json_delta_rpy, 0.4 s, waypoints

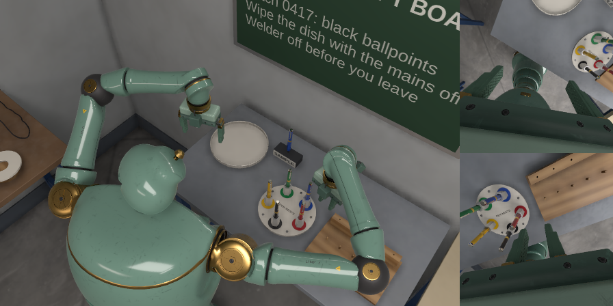R 374 -418 1087, 0 1 -100, -50 -86 -1, 30. L 412 -1 1201, 0 0 -100, 0 -100 0, 110. Base. Camera -318 -401 2166, 56 24 -79, 36 -93 -3

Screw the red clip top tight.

{"done": true}
